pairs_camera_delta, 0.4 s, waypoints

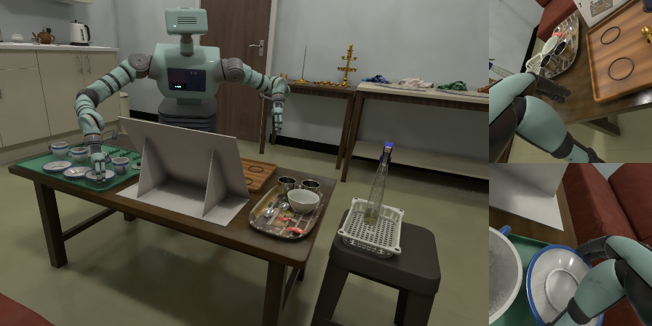R -521 48 1088, -4 94 33, 44 31 -84, 81, tips 13 -18 99, 18 94 101, 3 88 106. L 144 -168 1383, -6 93 36, -11 -37 92, 81, tips 13 11 103, 18 -89 104, 3 -89 105. Base. Camera 497, 6 -93 -36

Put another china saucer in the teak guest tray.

R: position x=+8 y=-72 z=-22 thumb thumb_x=+0 thumb_y=+2 thumb_z=+0 index index_x=+0 index_y=-2 index_z=+1 middle middle_x=+0 middle_y=-3 middle_z=+0 | L: position x=+0 y=+0 z=+0 rotation rx=-0.4 ry=+0.1 rz=-0.2 thumb thumb_x=+0 thumb_y=-1 thumb_z=+0 index index_x=+0 index_y=+1 index_z=+0 middle middle_x=+0 middle_y=+0 middle_z=+0 | base forward=+0 left=+0 turn_left=+0.0
